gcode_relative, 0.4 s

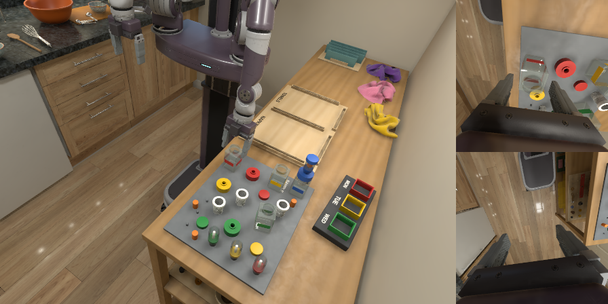R 326 -127 1196, 0 0 -100, 0 100 0, 94. L 280 297 967, 16 -2 -99, 6 100 0, 74. Base. Camera 940 590 1641, -65 -31 -69, -52 85 10

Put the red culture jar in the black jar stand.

T1 G91 G1 X0.4 Y0.2 Z-0.1
T2 G91 G1 X0.9 Y0.5 Z-15.9 A0.1 B-0.2 C0.2 S74.0
